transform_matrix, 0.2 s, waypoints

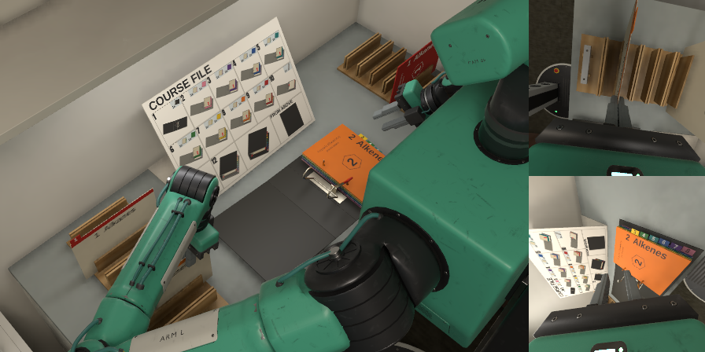R 403 -324 1013, 63 35 -69, -66 -22 -72, 28. L 460 233 991, 1 17 -98, 100 -4 0, 0. Base. Camera -86 574 2086, 42 -43 -79, -72 -70 0
right matrix: 0.398 -0.664 0.633 0.403 -0.913 -0.216 0.347 -0.324 -0.094 -0.715 -0.692 1.013; gripper: 0.028
left matrix: 0.035 0.999 0.007 0.460 0.984 -0.035 0.174 0.233 0.174 0.001 -0.985 0.991; gripper: 0.000
base: 0.000 0.000 0.000

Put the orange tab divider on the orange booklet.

right matrix: 0.398 -0.665 0.632 0.404 -0.913 -0.217 0.347 -0.323 -0.094 -0.715 -0.693 1.012
left matrix: 0.036 0.999 0.006 0.461 0.984 -0.037 0.175 0.234 0.175 0.000 -0.985 0.986
